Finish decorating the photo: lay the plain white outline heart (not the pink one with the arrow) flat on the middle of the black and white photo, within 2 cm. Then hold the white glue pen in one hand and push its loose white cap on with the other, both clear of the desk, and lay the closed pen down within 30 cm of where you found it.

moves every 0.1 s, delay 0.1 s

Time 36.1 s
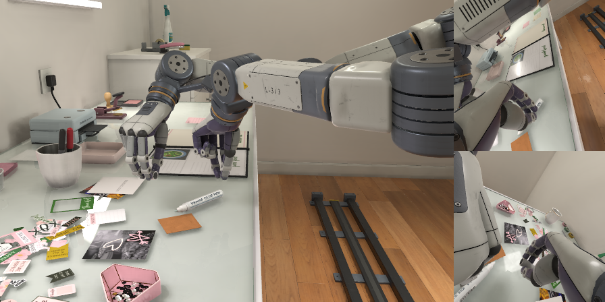C517 R462567441501599485453488413011t515533624i524559625m506559625r490542556l478541551e547531496 L498567443500600500535500406000t515460625i524449625m506449625r490460566l479461559e554517355

Lt502485494i498507497m500508496r500500497l501500497
L500500500500500500500r500500497l501500497
Lt500496499i499503499m500503499r500500497l501499497
Lt500498500i500501500m499501500r500500497l501500497
L498502502500497500500t500500499i500499500m499499500l500500499
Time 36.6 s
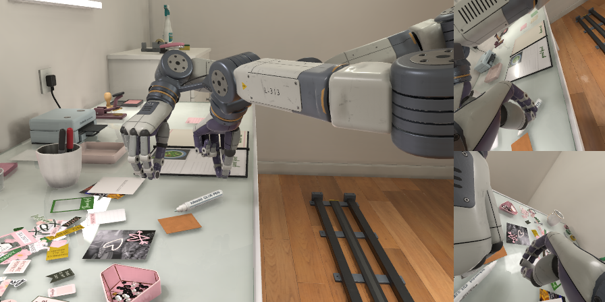C517 R462567441502599486454488412011t515533624i524559625m506559625r490542556l478541551e547531496 L498567443500600500534500406000t515458624i524449625m507450625r490460562l479461556e554517355

L495506505500491500500t500507500i501493501m499492501r500500501l500500501
L492509508500486500500t500516500i501485501m500484501r500500502l500500502
L491511509500484500500t500518501i500483501m500481500l500499504
L491510509500483500500i499487499r500500502l500500503
L491511509500483500500r500500502
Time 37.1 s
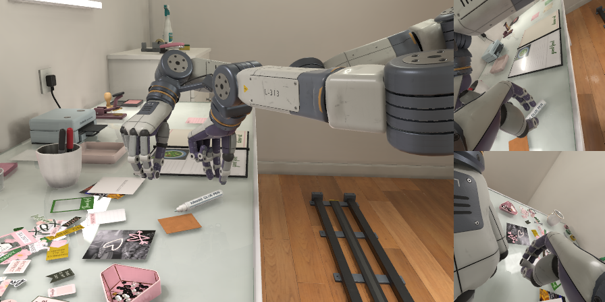C517 R462567441502599486454488412011t515533624i524559625m506559625r490542556l478541551e547531496 L495571446500600500551500414026t515474624i524434626m506433626r490460563l479460558e553517358

L490510509500483501500r500500502l500500501
L491511509500483501500i500499500r500500502l500500501
L493508507500487501500
L496504504500493500500
hold
